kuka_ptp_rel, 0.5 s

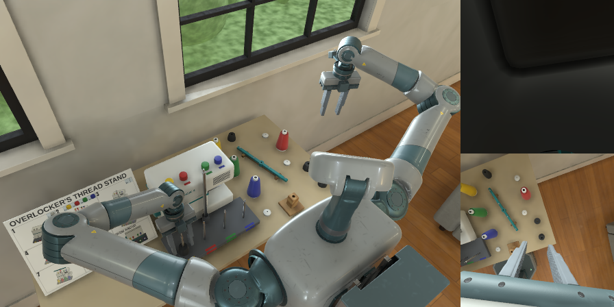R joints 125 74 -101 109 -75 107 -116, 480 -479 381, 2 -1 -100, -46 -89 0, 48. L joints 94 41 -117 122 -91 69 -102, 448 199 68, -17 0 -99, 0 -100 0, 58. Torso joints 676. Base. Camera -146 424 1204, 56 -40 -72, -56 -83 3

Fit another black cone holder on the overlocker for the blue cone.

R: PTP_REL {A1 -8.72, A2 6.42, A3 -4.15, A4 14.03, A5 -14.26, A6 -10.26, A7 22.00}
R: GRIP(62.2)
L: PTP_REL {A1 13.07, A2 4.56, A3 4.57, A4 5.81, A5 11.13, A6 6.04, A7 6.04}
SET_torso({t1 -3.3})
